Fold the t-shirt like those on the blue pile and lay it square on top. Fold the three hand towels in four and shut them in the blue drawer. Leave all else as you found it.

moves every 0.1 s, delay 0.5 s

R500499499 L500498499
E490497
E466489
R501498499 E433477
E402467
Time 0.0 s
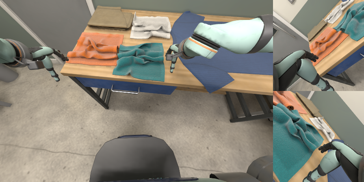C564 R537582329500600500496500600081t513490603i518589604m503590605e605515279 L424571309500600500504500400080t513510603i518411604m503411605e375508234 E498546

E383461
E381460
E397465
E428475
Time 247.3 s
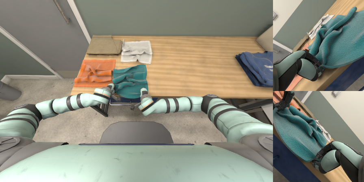C563 R508643318500597524500476597003t513531602i516545601m504548601e583600285 L458642323499600509500509400001t515463600i517450604m503449603e388593271 E500557

R501499497t504532482i500482492m500492497 L501500496t503474485i499523489m501510496
R500499497t505533481i500481491 L501500496t503474484m501510496
R500499497t505534479i501481490m501491496 L500500496t503473483i498523488m500510495
R500499497t505535479i500480489 Lt503472483i499524488m500511495
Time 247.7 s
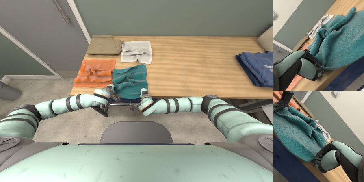C563 R508643318500597525500475597002t513531602i516546602m504547602e583600285 L458642322500600509500509400002t515464601i517450604m503450604e388593270 E500557

Ri500479489 Lt503472482i499524487
R500499499m500490496 Lt503472482i498525487m500512495
Ri499479489 Lt503471481
Li499525486m501512494
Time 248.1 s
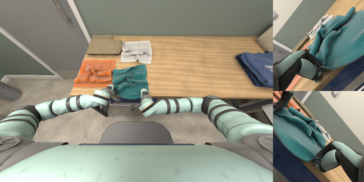C563 R508643317500597525500475597001t513532603i516546603m503546603e583600284 L458642321500600509500509400000t515463601i517452604m504452604e387593269 E500557

Rt505536478i499478489 Lt503471481i498526486
hold
Ri499478488m501490495 L501501498
Rt505537477 Lm501510495
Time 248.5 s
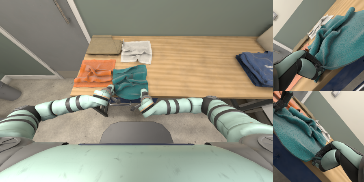C563 R508643316500597525500475597001t514532603i517546603m504546603e583601284 L458642321500600509500509400000t515463601i517453605m503454604e387593269 E500557

R501495500m500489495 L501496499
R501489501 L501490499t502471481
R501482503499500500500 L501483501
R501477504498500500500t505538477i499478488e502493506 L500478502e498491508
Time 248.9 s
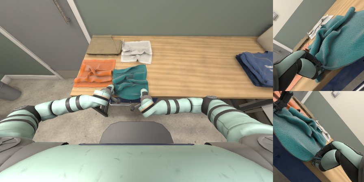C563 R508642317500597525500475597001t514531604i517545604m504545603e583601284 L458642321500600509500509400000t516462601i518453605m504457603e387593269 E500557

R501472505e501492508 L501473502
R501469506499500500500i499477487e500494507 L501469503i497525485
R502468506498500500500m502489494e499495506 L501467504
R503467507498500500500t505539476 L502467504
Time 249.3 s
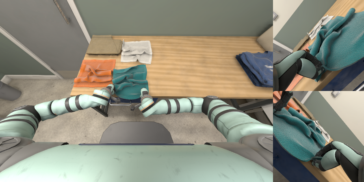C563 R508640317500597525500475597001t514531604i517545604m503545604e583600283 L458640320500600508500508400000t517462601i518454605m507457604e387593269 E500557

R503467507498500500500 L503467504501500500500
R503467507 L503468505
R503468507499500500500e495494508 L502468505
R503468507498500500500e494493510 L502467505
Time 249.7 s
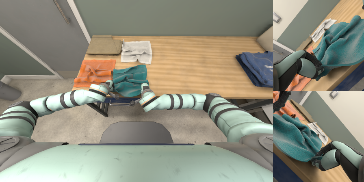C563 R508629319500598522500478598001t514531604i517545604m502544604e583598286 L458629322500600508500508400000t517462602i518454605m507457604e386589273 E500557

R504468507498500500500e492494509 L503467506
R504467507e491494509 L503468506
R504467507499500500500e492489512 L503468506
R504468508498500500500e500475520 L504468506
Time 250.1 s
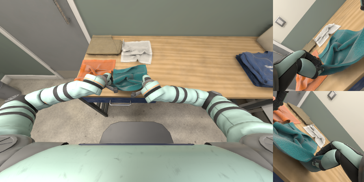C563 R509615323500598519500481598001t514532604i517545604m505545604e582597288 L459615324500600509500509400000t517462602i519454605m507457604e387585278 E500557

R505468508498500500500e509458526 L504468506
R505468508498500500500e513448525 L503468506
R505467507498500500500e513446521 L503468506
R505467506498500500500e512449515 L504468506501500500500
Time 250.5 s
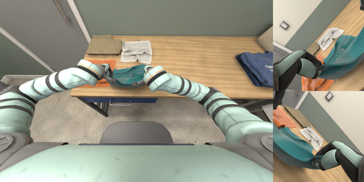C563 R511601326499599516500484599001t514531604i517545604m505545604e579594292 L459601327500600509500509400000t517462602i519454605m507457604e389578285 E500557

R505470506498500500500e510456509 L504470506
R504473506498500500500e507464505 L503473505
R503479505e504477503 L502479504
R503484503499500500500e502487501 L502484502
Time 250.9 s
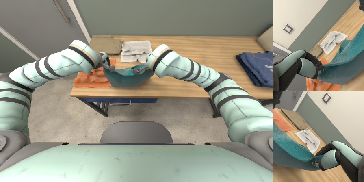C563 R513587330499599514499486599001t514531604i517545604m505545604e581577302 L461587330500600509500509400000t517462602i519454605m507457604e390568291 E500557

R502490501 L502490501
hold
hold
hold
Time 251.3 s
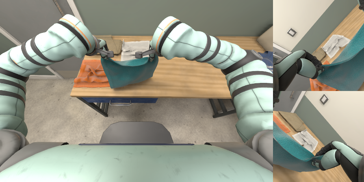C563 R515575333500599511499489599001t514531604i517545604m505545604e586557307 L462575333500600510500510400000t517462602i519454605m507457604e392557296 E500557

R500498499
hold
hold
hold
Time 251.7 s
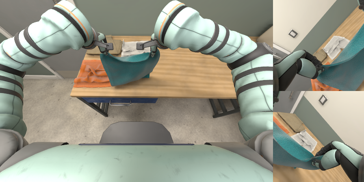C563 R515571334500600510499490600001t514531604i517545604m505545604e587553307 L463571334500600510500510400000t517462602i519454605m507457604e393554297 E500557

hold
hold
hold
hold
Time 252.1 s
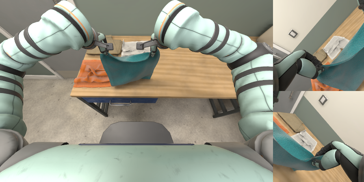C563 R515570335500600510499490600001t514531604i517545604m505545604e587552307 L463571334500600510500510400000t517462602i519454605m507457604e393554297 E500557

hold
hold
hold
hold
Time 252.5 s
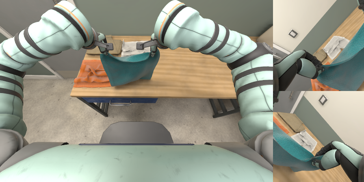C563 R515570335500600510499490600001t514531604i517545604m505545604e586553307 L463571334500600510500510400000t517462602i519454605m507457604e393554297 E500557

hold
hold
hold
hold
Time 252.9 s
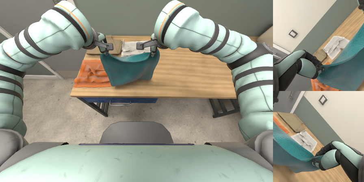C563 R515570335500600510499490600001t514531604i517545604m505545604e586553307 L463571334500600510500510400000t517462602i519454605m507457604e393554297 E500557

hold
hold
hold
R502494499 L499493499500501500500
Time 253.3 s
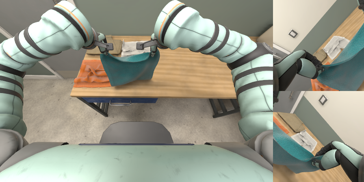C563 R515570335500600510499490600001t514531604i517545604m505545604e586553307 L463571334500600510500510400000t517462602i519454605m507457604e393554297 E500557

R503488499500501500500 L498487500
R503483500 L499482500
R503479500 L501478500501500500500
R503476500e500486501 L504476500
R504475500 L505475500
R506476500 L505476500
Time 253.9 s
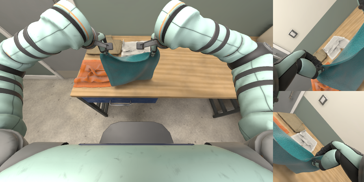C563 R515570335500600510499490600001t514531604i517545604m505545604e587552307 L462570334500600510500510400000t517462602i519454605m507457604e393554297 E500557

R506476500 L506476500
R506476499 L506476499
R507477499e502490498 L507477499
R508478499 L508478499
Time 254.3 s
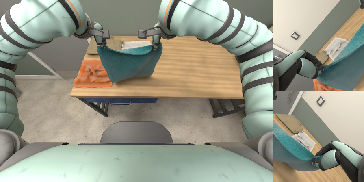C563 R517561335500600510500490600001t514531604i517545604m505545604e587544307 L463561335500599510500510401000t517462602i519454605m507457604e393546298 E500557

R510478499 L510478498e510487505
R512479498 L512479498
R513479498 L514479499
R515479499 L515479499
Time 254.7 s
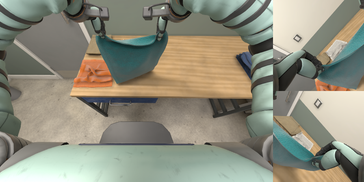C563 R519551335500600510500490600001t514531604i517545604m505545604e589536306 L465551335500599510500510401000t517462602i519454605m507457604e396536300 E500557

R516480499 L516480498
R516482498 L516482498
R515484498e512492491 L515484498
R512487499e509492491 L512487499
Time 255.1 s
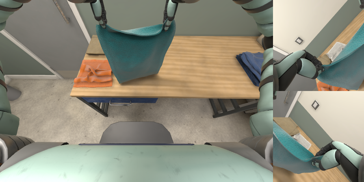C563 R523542336500600510500490600001t514531604i517545604m505545604e592531304 L469542335500599510500510401000t517462602i519454605m507457604e400529301 E500557

R509490499e506497495 L509490499
R505494499 L504495498
R501497499 L500497498
L499499499500500499500
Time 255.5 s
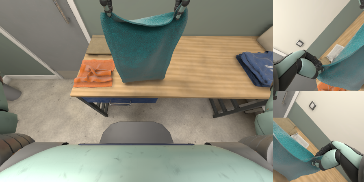C563 R530534336500600510500490600001t514531604i517545604m505545604e596527300 L476534335500599510500510401000t517462602i519454605m507457604e407520303 E500557

hold
hold
hold
R499498498 L499498498
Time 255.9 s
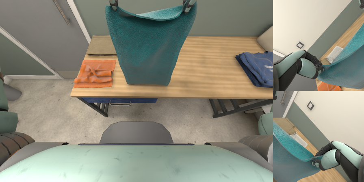C563 R534531336500600510500490600001t514531604i517545604m505545604e599525298 L480531336500599510500510401000t517462602i519454605m507457604e411517304 E500557

hold
L499498498
hold
hold
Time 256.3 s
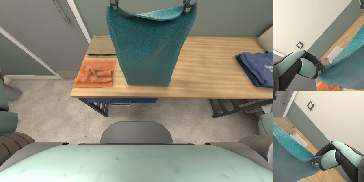C563 R534531336500600510500490600001t514531604i517545604m505545604e599525297 L480531336501599510500510401000t517462602i519454605m507457604e411518304 E500557

hold
hold
hold
hold
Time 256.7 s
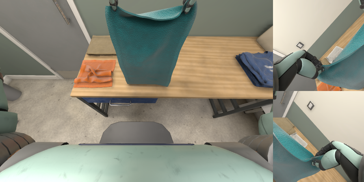C563 R534531336500600510500490600001t514531604i517545604m505545604e599524298 L480531336500599510500510401000t517462602i519454605m507457604e411517304 E500557

hold
hold
hold
hold
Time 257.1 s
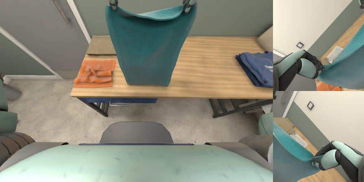C563 R534531336500600510500490600001t514531604i517545604m505545604e599524298 L480531336500599510500510401000t517462602i519454605m507457604e411517304 E500557

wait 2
R498495496 L499494497
R497491494 L497488495e501497499
R497488493 L496484493
R497486493 L496482492
R496485492 L495480492
R496485492 L495481492
R496485492 L495481492
R496486492 L496481493
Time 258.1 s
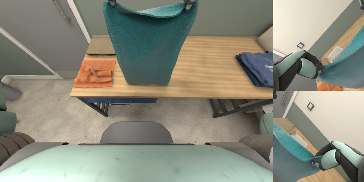C563 R534528334500600510500490600001t514531604i517545604m505545604e599522297 L479527334500600510500510400000t517462602i519454605m507457604e410516303 E500557

R497487493 L496484494500499501500
R498490494 L497487494
R499494496 L499492496500500500500
hold
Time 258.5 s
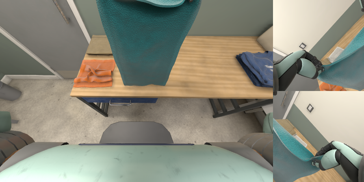C563 R532522332500600510500490600001t514531604i517545604m505545604e598516296 L477519331501599510500510401000t517462602i519454605m507457604e410510300 E500557

hold
hold
L499498498
hold
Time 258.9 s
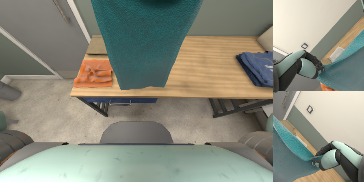C563 R531518329500600510500490600001t514531604i517545604m505545604e597511294 L476513329500599510500510401000t517462602i519454605m507457604e409504296 E500557

B500499500
B499492500
B499481500
B499469500
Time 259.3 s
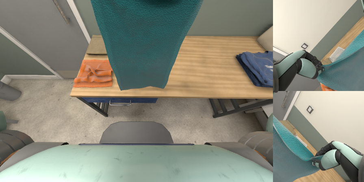C563 R531518329500600510500490600001t514531604i517545604m505545604e596511294 L476513329500600510500510400000t517462602i519454605m507457604e409504296 E500557

B499458500
B499449500
B499442500
B498439500
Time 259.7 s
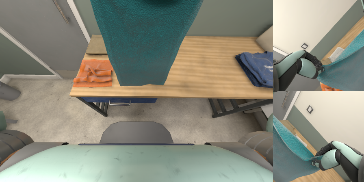C563 R531518329501600510500490600001t514531604i517545604m505545604e597511294 L476513329500600510500510400000t517462602i519454605m507457604e410504296 E500557

B498438500
B498440500
B499444500
B499451500
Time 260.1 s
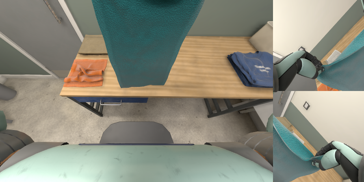C563 R532518329500600510500490600001t514531604i517545604m505545604e595512294 L477513329500600510500510400000t517462602i519454605m507457604e407504296 E500557

B499461500
B499471500
B499483500
L493499498
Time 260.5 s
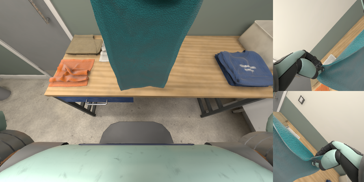C563 R531518329500600510500490600001t514531604i517545604m505545604e593511294 L476513329500599510500510401000t517462602i519454605m507457604e405504296 E500557

hold
hold
hold
hold
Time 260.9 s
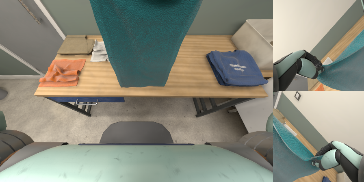C563 R530518329499600510500490600001t514531604i517545604m505545604e593511294 L475513329499600510500510400000t517462602i519454605m507457604e405504296 E500557

hold
hold
hold
hold
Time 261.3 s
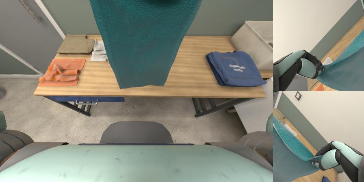C563 R531518329500600510500490600001t514531604i517545604m505545604e597511294 L476513329500600510500510400000t517462602i519454605m507457604e410504296 E500557

hold
hold
hold
hold
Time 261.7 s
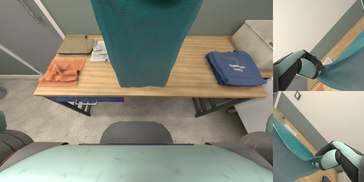C563 R531518329500600510500490600001t514531604i517545604m505545604e596511294 L476513329500600510500510400000t517462602i519454605m507457604e408504296 E500557

hold
hold
hold
hold
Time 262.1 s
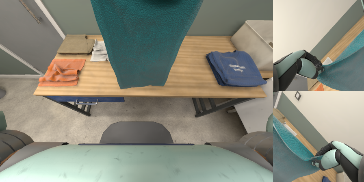C563 R531518329500600510500490600001t514531604i517545604m505545604e597511294 L476513329500600510500510400000t517462602i519454605m507457604e409504296 E500557

hold
hold
hold
hold
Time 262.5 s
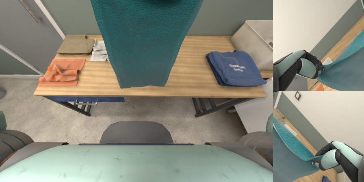C563 R531518329500600510500490600001t514531604i517545604m505545604e596511294 L476513329500600510500510400000t517462602i519454605m507457604e409504296 E500557

hold
hold
hold
hold
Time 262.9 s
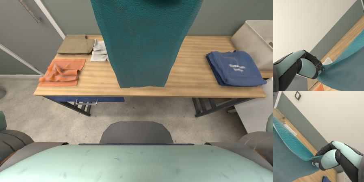C563 R531518329500600510500490600001t514531604i517545604m505545604e596511294 L476513329500600510500510400000t517462602i519454605m507457604e409504296 E500557

hold
hold
hold
hold
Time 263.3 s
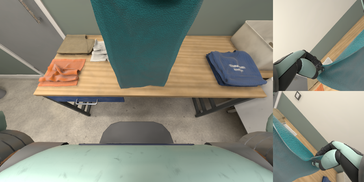C563 R531518329500600510500490600001t514531604i517545604m505545604e596511294 L476513329500600510500510400000t517462602i519454605m507457604e409504296 E500557

R500503500 L500503500
R500508502 L500508502
R500511504 L500511504
R501513505 L500513505
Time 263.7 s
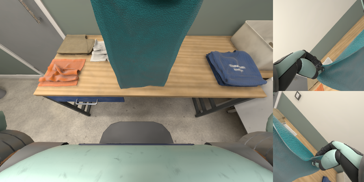C563 R531518329500600510500490600001t514531604i517545604m505545604e596511294 L476513329500600510500510400000t517462602i519454605m507457604e409504296 E500557

R501515508 L500515508
R500517511 L501517510
R500517515e497524512 L500517515e503523512
R500517519 L499517519e504526513
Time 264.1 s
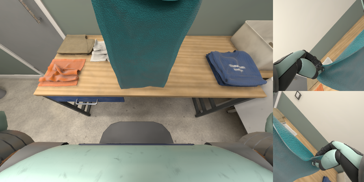C563 R531520330500600510500490600001t514531604i517545604m505545604e597513295 L476516330500600510500510400000t517462602i519454605m507457604e409506297 E500557

R499517522 L500517522e504526512
R499516523 L500516523e505526512
R500516521501500500500 L500516522501500500500e505528510
R500516520502500500500 L499516520502500500500e506526509
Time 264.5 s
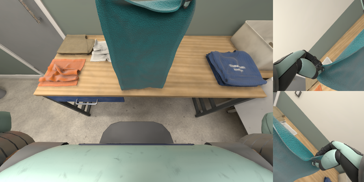C563 R531528335500600510500490600001t514531604i517545604m505545604e597519297 L476524335500600510500510400000t517462602i519454605m507457604e408511300 E500557

R500516519 L499516518e504526507
R500517518502500500500 L500518517502500500500e506527507
R500518517 L500518517
R500518517502500500500 L500518517
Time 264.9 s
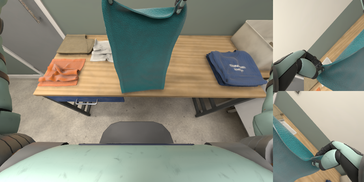C563 R531536345500600509500491600001t514531604i517545604m505545604e595529301 L476531345500600510500510400000t517462602i519454605m507457604e410522305 E500557

R500518516 L500518516502500500500
R500518515 L500518515
R499518514502500499500 L500519514502500500500
R500518514 L500519514
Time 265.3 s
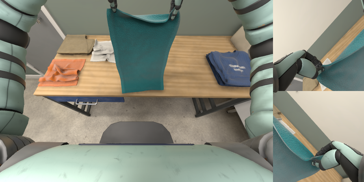C563 R531544354500599512500488599001t514531604i517545604m505545604e592541305 L476540354500599512500512401000t517462602i519454605m507457604e412533308 E500557

R500519514502500500500 L500519515502500500500
R500519515 L499518515e506521500
R500519515e492519500 L500519515
R500519515502500500500e493518499 L500519515502500500500
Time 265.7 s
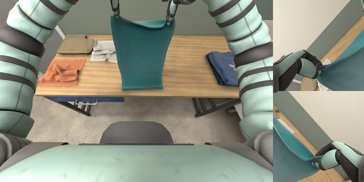C563 R532553362500599513500487599001t514531604i517545604m505545604e589551306 L476549362500599513500513401000t517462602i519454605m507457604e414542309 E500557

R500519516 L500519515
R499518516 L499518516502500500500
R500518515502500500500 L500519516
R500518516 L500518516
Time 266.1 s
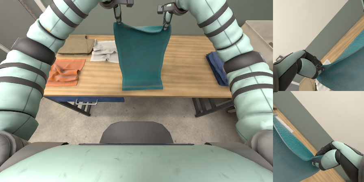C563 R532562370500599515500485599001t514532604i517545604m505545604e587559306 L476558370500599515500515401000t517462602i519454605m507457604e416551310 E500557

R500518516 L500518516502500500500
R500518516502500500500 L500519515
R500517515 L499517514
R500515513 L499514513502500499500
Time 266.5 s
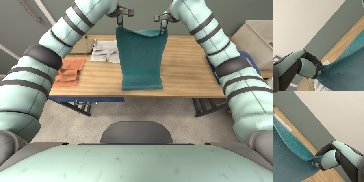C563 R531572377500599516500484599001t514532604i517545604m505545604e584565305 L476567377500599517500517401000t517462602i519454605m507457604e418557309 E500557

R500512511501500500500 L500512511
R500510509 L500511509
R500508507501500500500 L500508507501500500500
R500505505 L500505505
